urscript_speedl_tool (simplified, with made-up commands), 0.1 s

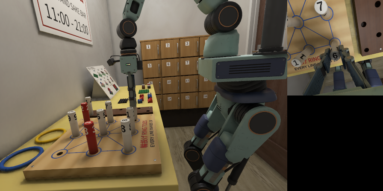R -58 164 582, -1 100 0, 1 0 100, 25. Base. Camera 255, -2 24 97, 100 8 0

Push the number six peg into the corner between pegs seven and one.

speedl(in_tool([0.002, 0.000, 0.050, 0.00, 0.00, 0.00]), a=5)
rq_move(253)
set_base([0.000, 0.000, 0.00])
